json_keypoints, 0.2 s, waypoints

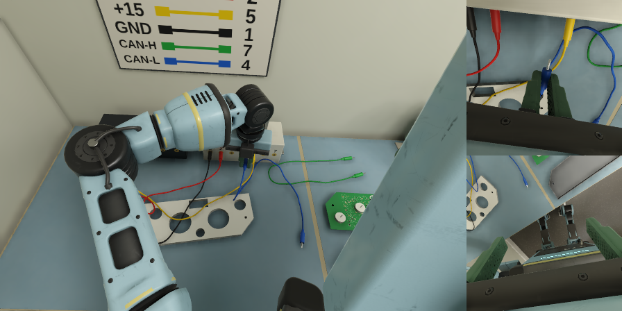R 364 29 439, 0 0 -100, 0 -100 0, 110. L 524 315 98, 0 -1 -100, 22 -98 1, 11. Base. Camera 118 225 662, 58 18 -79, 36 -93 5
{"right": {"points": [363.8, 28.6, 558.7, 364.0, 93.7, 438.7, 364.0, -36.3, 438.7]}, "left": {"points": [524.2, 316.0, 217.6, 527.4, 299.6, 97.8, 520.6, 329.5, 97.4]}, "base": [0.0, 0.0, 0.000]}

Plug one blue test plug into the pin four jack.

{"right": {"points": [364.2, 28.4, 558.5, 364.3, 93.5, 438.5, 364.3, -36.5, 438.5]}, "left": {"points": [546.2, 327.3, 183.1, 550.1, 317.0, 63.2, 543.4, 335.8, 63.0]}, "base": [0.1, 0.0, 0.000]}
